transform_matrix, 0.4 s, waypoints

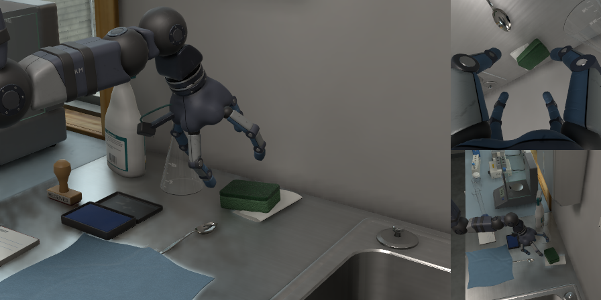R 456 -105 1042, 47 -11 -87, 88 16 46, 110, tips 0 -63 146, 63 0 146, 0 63 147, -63 0 146. Base. Camera -495 -768 1498, 76 53 -36, 57 -82 0
matrix: -0.092 0.876 0.474 0.456 0.981 0.161 -0.107 -0.105 -0.170 0.455 -0.874 1.042; gripper: 0.110; thumb: 0.000 -0.063 0.146; index: 0.063 0.000 0.146; middle: 0.000 0.063 0.147; ring: -0.063 0.000 0.146
base: 0.000 0.000 0.000

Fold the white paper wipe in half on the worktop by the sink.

done
